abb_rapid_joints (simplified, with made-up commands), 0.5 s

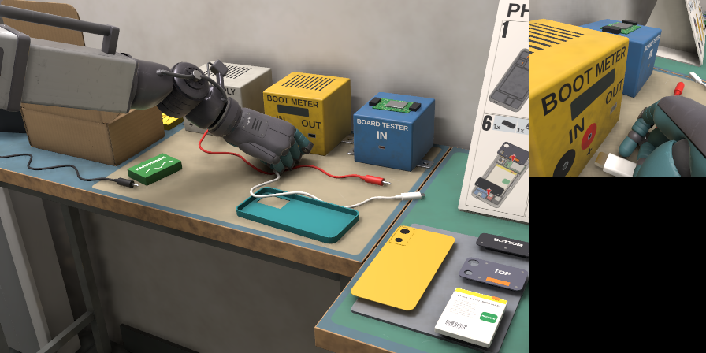R joints 22 67 136 -42 -29 102, 705 -314 -3, 53 5 -85, 12 -99 1, 9, tips 18 28 104, 18 68 105, 6 36 86, -9 32 78, -18 32 70. Torso joints 716. Base. Camera -192 -838 505, 75 48 -46, 50 -86 -8
MoveAbsJ [22.4,67.1,136.3,-42.4,-28.8,102.2], v10, fine, tool0;
g_MoveTo 9.3;
Set_thumb [17.7,27.7,103.8];
Set_index [18.2,67.9,104.8];
Set_middle [6.5,36.0,86.4];
Set_ring [-8.9,31.7,78.5];
Set_little [-17.7,32.4,69.7];
Set_torso [715.5];
Set_base [0.0,0.0,0.0];

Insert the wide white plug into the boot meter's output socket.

MoveAbsJ [22.5,66.4,138.8,-42.7,-27.9,103.6], v20, fine, tool0;
g_MoveTo 2.5;
Set_thumb [17.8,32.6,103.7];
Set_index [18.3,63.8,104.7];
Set_middle [6.2,35.8,86.3];
Set_ring [-8.7,31.5,77.6];
Set_little [-17.9,32.4,71.6];
Set_torso [714.3];
